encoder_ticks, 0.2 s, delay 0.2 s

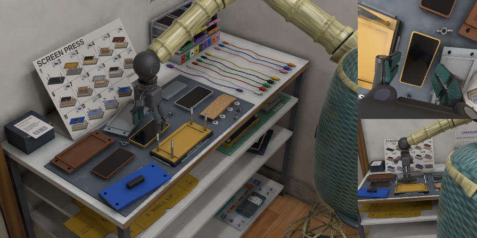R joints 119 11 57 92 -60 -66 -14, 742 105 59, 0 0 -100, 98 -18 0, 82. Torso joints 491. Base. Camera 80 1346 1107, 33 -74 -59, -91 -40 0
3401,2170,2700,3092,1371,1300,1893,82,491,0,0,2048

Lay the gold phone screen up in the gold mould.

3380,2166,2689,3094,1351,1322,1908,82,493,0,0,2048
